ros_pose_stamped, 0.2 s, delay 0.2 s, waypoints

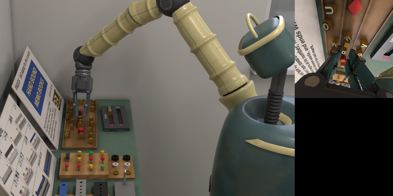R 747 -366 66, -8 46 -88, -98 -18 0, 20. Base. Camera 214 1326 997, 14 -89 -43, -98 -18 5
pose: {position: {x: 0.7474, y: -0.3658, z: 0.0662}, orientation: {x: -0.745, y: 0.622, z: 0.184, w: 0.156}}
gripper: {position: 0.0202}
base: {forward: 0.0000, left: 0.0000, turn_left: 0.000}

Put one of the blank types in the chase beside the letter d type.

pose: {position: {x: 0.7472, y: -0.3658, z: 0.0488}, orientation: {x: -0.745, y: 0.621, z: 0.185, w: 0.156}}
base: {forward: -0.0001, left: 0.0000, turn_left: 0.001}
